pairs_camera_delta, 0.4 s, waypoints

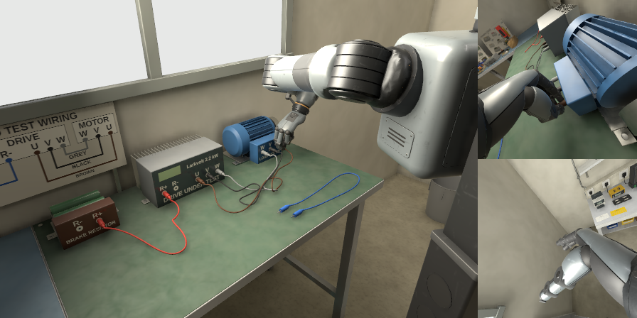R 688 -491 904, -61 5 79, 79 1 61, 96, tips 17 -13 122, 29 106 123, 6 107 125, -18 107 121. L 168 -53 1208, -4 84 54, 70 -36 62, 4, tips 17 -38 123, 25 -59 125, 6 -58 124, -14 -43 57. Base. Camera 566, -3 -89 -46

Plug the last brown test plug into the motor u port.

R: position x=-1 y=+0 z=+1 rotation rx=-0.1 ry=+0.0 rz=+0.0 | L: position x=-1 y=+1 z=+1 rotation rx=+0.9 ry=-0.3 rz=+0.6 grip=+6 thumb thumb_x=+0 thumb_y=+3 thumb_z=+0 index index_x=+0 index_y=-3 index_z=+0 middle middle_x=+0 middle_y=-3 middle_z=+0 ring ring_x=+0 ring_y=+0 ring_z=-1 | base forward=+0 left=+0 turn_left=+0.0
